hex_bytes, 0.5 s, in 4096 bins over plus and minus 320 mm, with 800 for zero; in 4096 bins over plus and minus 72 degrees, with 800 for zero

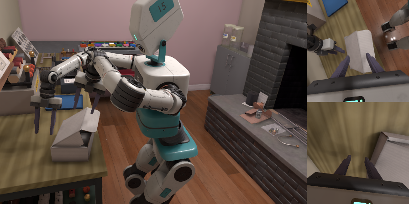R -473 668 1008, -6 94 -33, 99 10 9, 56. L -274 524 996, -30 94 18, 95 30 5, 66. Base. Camera 1559, 3 43 90, 100 -7 0

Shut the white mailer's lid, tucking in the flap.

7BC7F78328057FC8159098488168118158027F07BD800800800
